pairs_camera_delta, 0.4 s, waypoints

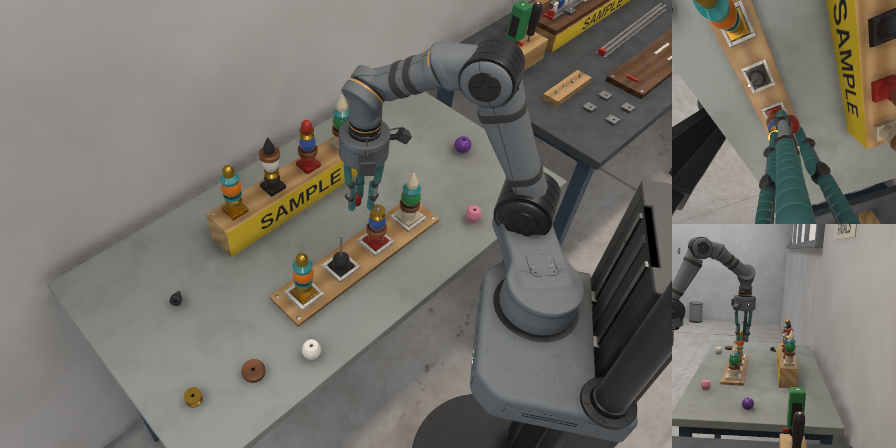R 54 -52 1378, -1 65 76, -90 -34 28, 31. Base. Camera 2027, 0 -65 -76

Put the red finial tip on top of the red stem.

position x=+49 y=+0 z=-3 rotation rx=+0.1 ry=-5.7 rz=-7.5 grip=-5 | base forward=+0 left=+0 turn_left=+0.0
